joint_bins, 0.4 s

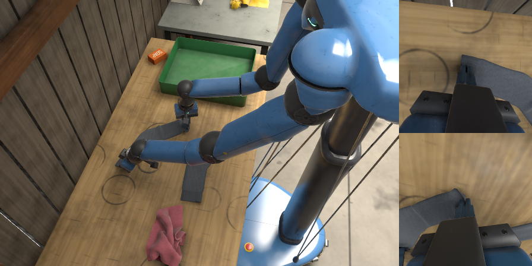R joints -8 6 76 0 -80 75, 464 -158 14, 3 1 -100, -92 -39 -3, 3. L joints -10 29 36 6 -35 -5, 662 102 19, 49 -15 -86, -20 -98 6, 2. Torso joints 812. Base. Camera 208 746 1222, 13 -58 -81, -98 -21 0

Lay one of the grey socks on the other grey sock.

128 121 167 128 97 126 14 127 102 209 120 74 140 1 128 128 128 128
